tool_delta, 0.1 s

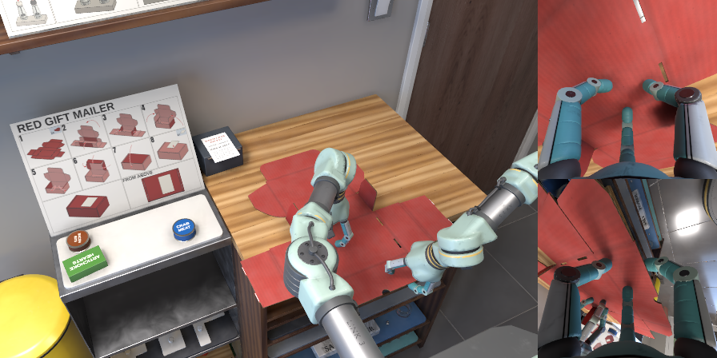R 318 967 687, -21 90 39, -54 23 -81, 51, tips 0 -33 147, 29 17 147, -28 17 147. L 140 964 794, 0 100 0, -91 0 -41, 50, tips 0 33 146, 28 -16 146, -28 -16 146. Base. Camera 981, -1 69 72, 100 1 0

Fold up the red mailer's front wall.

R494497495500500500499t500500500i499499500m500500500 L500501512500500500502t500500501i501499501m498499501 B500500500
